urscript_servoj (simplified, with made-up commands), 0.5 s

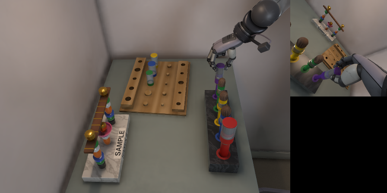R joints 146 78 43 139 -110 -70 62, 410 -191 180, 0 -2 -100, 100 0 0, 17, tips 13 25 104, 21 53 105, 5 55 105, -8 36 47. Torso joints 733. Base. Camera 475 486 687, 21 -70 -68, -98 -19 -10
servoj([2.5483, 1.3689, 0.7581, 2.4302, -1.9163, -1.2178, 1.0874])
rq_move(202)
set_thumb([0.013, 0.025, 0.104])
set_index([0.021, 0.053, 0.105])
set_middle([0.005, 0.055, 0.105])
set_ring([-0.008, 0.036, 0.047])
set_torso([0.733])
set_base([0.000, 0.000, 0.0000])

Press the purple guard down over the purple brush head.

servoj([2.5524, 1.3696, 0.7577, 2.4315, -1.9095, -1.2190, 1.0876])
rq_move(244)
set_thumb([0.014, 0.028, 0.103])
set_index([0.021, 0.051, 0.104])
set_middle([0.005, 0.054, 0.104])
set_ring([-0.008, 0.035, 0.048])
set_torso([0.732])
set_base([0.000, 0.000, 0.0001])
